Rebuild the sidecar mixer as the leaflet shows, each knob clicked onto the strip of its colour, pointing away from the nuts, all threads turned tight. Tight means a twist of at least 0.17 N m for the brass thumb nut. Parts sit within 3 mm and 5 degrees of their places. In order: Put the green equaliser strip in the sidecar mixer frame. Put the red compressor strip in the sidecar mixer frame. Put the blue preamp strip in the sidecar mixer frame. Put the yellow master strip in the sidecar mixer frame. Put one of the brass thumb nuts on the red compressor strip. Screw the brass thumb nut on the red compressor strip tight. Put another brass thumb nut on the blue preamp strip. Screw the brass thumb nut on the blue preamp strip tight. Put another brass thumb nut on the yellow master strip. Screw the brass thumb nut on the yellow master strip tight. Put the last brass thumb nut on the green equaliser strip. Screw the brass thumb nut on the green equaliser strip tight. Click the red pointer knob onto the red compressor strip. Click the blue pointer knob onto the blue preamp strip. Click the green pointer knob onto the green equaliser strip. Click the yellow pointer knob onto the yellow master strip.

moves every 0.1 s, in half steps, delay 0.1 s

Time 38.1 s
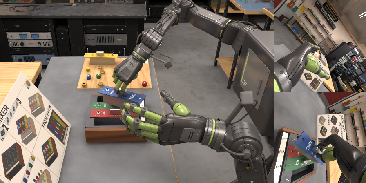C533 R487642478461589522454502411009t514533624i525556626m506558625r490543556l478542551e549588557 L509584379432491573571513569096t515512623i521394624m504394625r487393622l472396602e588664356

B495439576
B495439577
B495441575
B495443571
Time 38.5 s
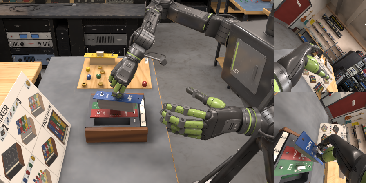C533 R483642473457589513475502403009t514533624i525556626m506558625r490543556l478542551e526588564 L528584382417491555554513583096t515512623i521394624m504394625r487393622l472396602e611664378

B494447566
B495454558
B496461550
B496468540
